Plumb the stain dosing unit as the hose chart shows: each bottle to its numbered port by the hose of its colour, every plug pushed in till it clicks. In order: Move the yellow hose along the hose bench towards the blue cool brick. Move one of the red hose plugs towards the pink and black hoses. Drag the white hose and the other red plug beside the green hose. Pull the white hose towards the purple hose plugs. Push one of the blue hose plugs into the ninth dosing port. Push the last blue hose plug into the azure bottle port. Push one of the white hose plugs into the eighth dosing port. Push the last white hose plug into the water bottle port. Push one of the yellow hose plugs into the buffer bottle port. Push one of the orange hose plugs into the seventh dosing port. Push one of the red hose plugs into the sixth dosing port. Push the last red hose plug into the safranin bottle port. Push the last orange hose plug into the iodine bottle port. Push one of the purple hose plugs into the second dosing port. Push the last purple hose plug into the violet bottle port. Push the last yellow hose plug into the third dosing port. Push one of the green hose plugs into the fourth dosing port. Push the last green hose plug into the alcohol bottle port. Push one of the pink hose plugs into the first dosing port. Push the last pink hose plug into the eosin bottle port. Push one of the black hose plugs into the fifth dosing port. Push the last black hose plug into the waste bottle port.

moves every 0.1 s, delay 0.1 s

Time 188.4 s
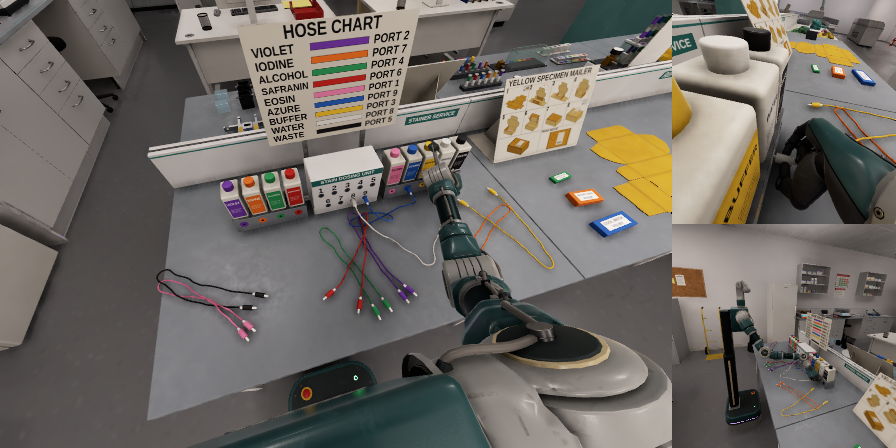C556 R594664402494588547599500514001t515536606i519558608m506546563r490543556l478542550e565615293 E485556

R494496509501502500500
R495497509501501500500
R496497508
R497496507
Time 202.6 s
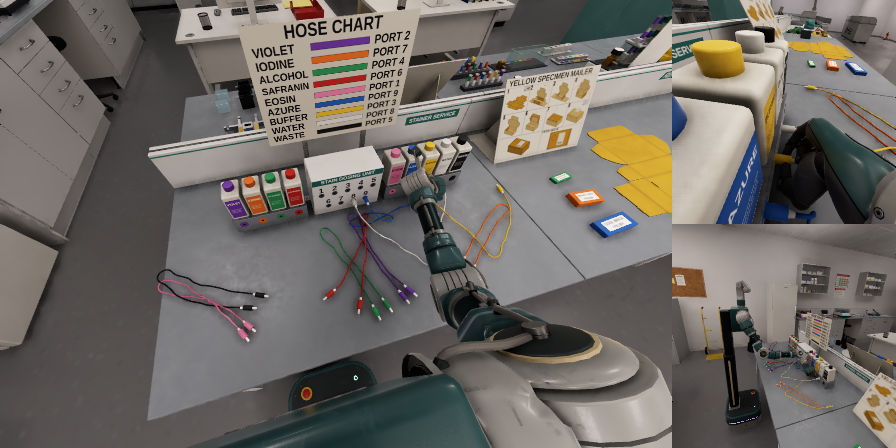C556 R580664399495585552600500510000t514536606i518558608m507544565r490542558l478541553e560620287 E485556

Rt504491501i499509501m500500507r500499505l500499503
R500498498t502492501i499507501m500499504r500499504l500500502
R501490494500499500500t500498500i499502500m500500502r500500505
R503482488500497500500m500500501r500500505l500500502e514501489
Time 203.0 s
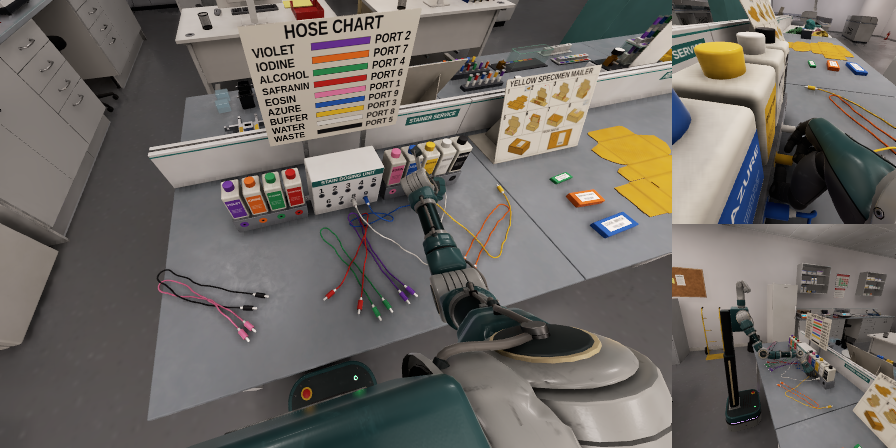C556 R580663398495585552600500510014t518526607i517567608m507544574r490540564l478540558e560620287 E485556

R510478475500490500500i500499500r500500503e530504472
R516480463499482500500r499500500e545502457
R520485458499475500500r500500499l501499501e554496449
R519489460499471500500e557485450
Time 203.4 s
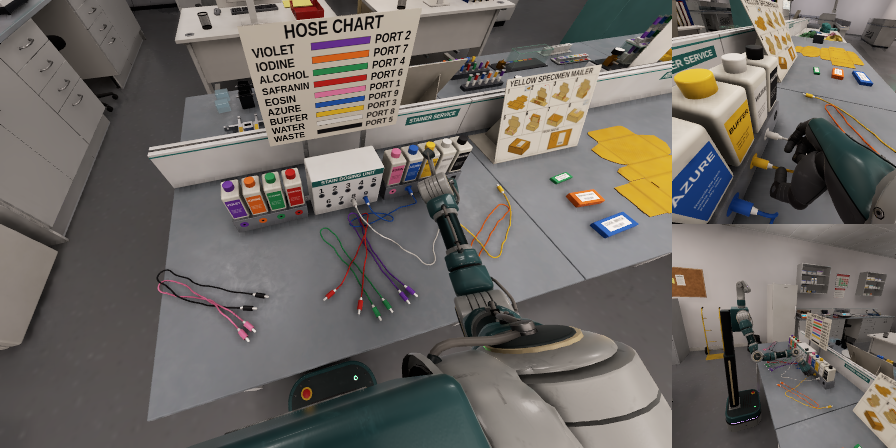C556 R585656388486586550596500527013t517527606i517566608m507544574r490540567l478540559e571622276 E485556

R517494465499469500500r500500499e557475455
R516495469499469500500e555465463
R515497472499469500500e553457471
R515497474499470500500e550448480
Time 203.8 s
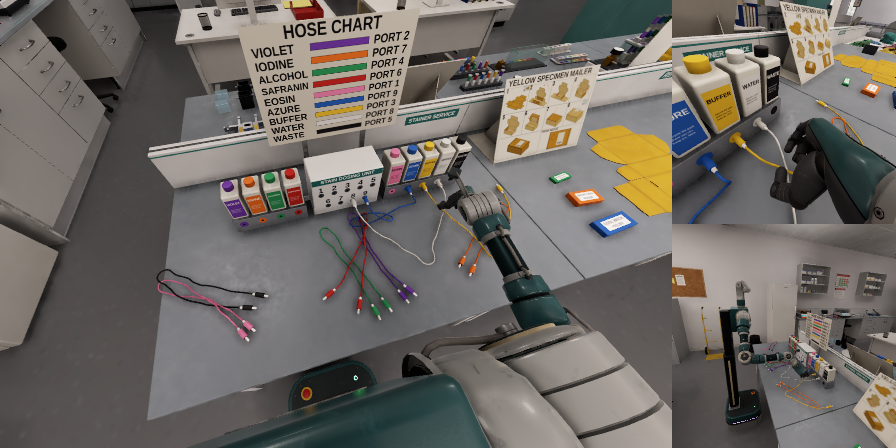C556 R590654374468587538577500564013t517527606i517566608m507544574r490540566l479539560e593613258 E485556

R514498476500472500500
R513498478500473500500e537443497
R513499480499475499500e525457500
R513498482500477499500e513475500
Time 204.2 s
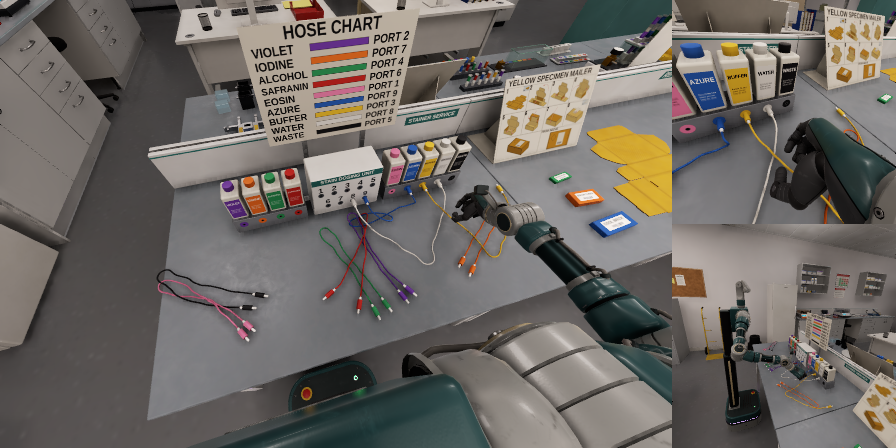C556 R595654364456587522546501589013t517527606i517566608m507544574r490540566l479539560e610593252 E485556

R512499482500477499500e503495497
R512499479500474499500
R512499477500471499500
R512498476500469500500
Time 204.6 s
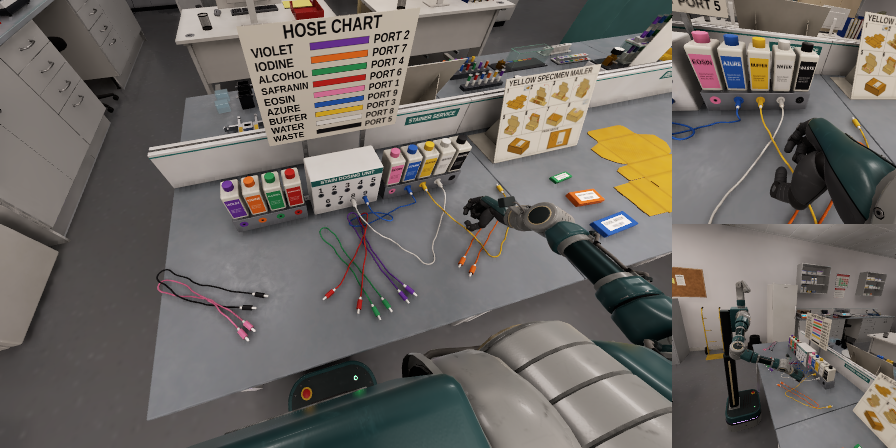C556 R600653356453588505513501599013t517527606i517566608m507544574r490540566l479539560e613587251 E485556

R512498476500469500500
R512498476500469499500
R512499475500469498500
R513500474500469498500
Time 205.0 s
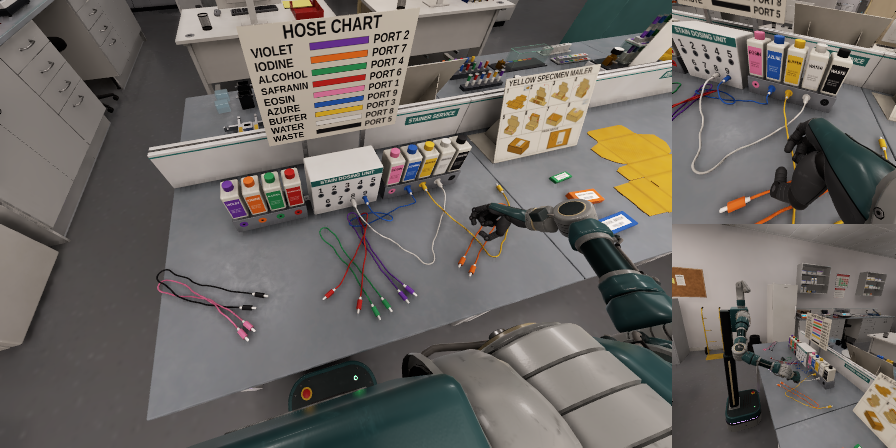C556 R605653346455588486471501596013t517527606i517566608m507544574r490540566l479539560e611591254 E485556

R514500473500469499500
R514500471500469499500
R514501470500471499500
R512507473499477498500
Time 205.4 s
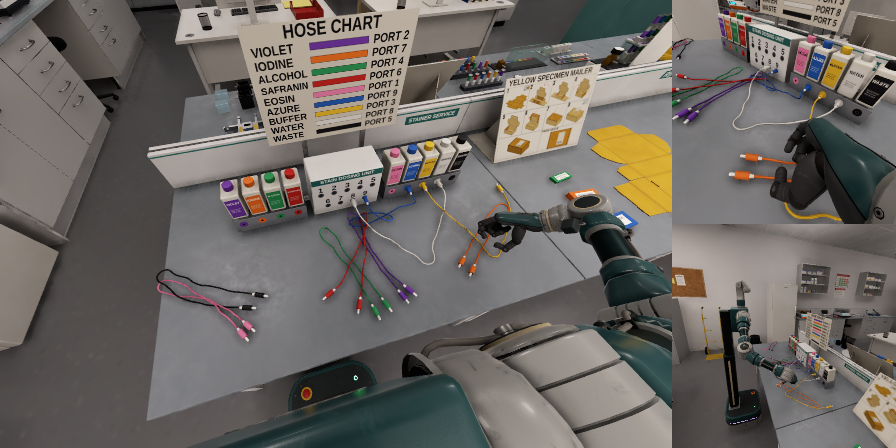C556 R611653335466589470434500575013t517527606i517566608m507544574r490540566l479539560e610589263 E485556

R509511479499483498500
R504508487499490499500
R501503494
hold
